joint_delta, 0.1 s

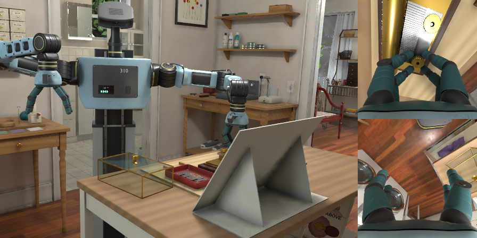R joints 113 56 -97 106 -74 98 144, 447 -235 241, 0 0 -100, 7 100 0, 112, tips 19 -66 131, 19 66 131, -19 66 131, -19 -66 131. L joints 64 82 -66 98 -94 89 -115, 437 450 100, 0 0 -100, -65 -76 0, 14, tips 19 16 131, 19 -15 131, -19 -15 131, -19 15 131. Torso joints 677. Base. Camera 1703 -63 435, -96 21 -18, 21 98 3

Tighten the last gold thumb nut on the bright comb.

L495505505505501495866501t499500500i500499500m500499500r500500500 B500500500
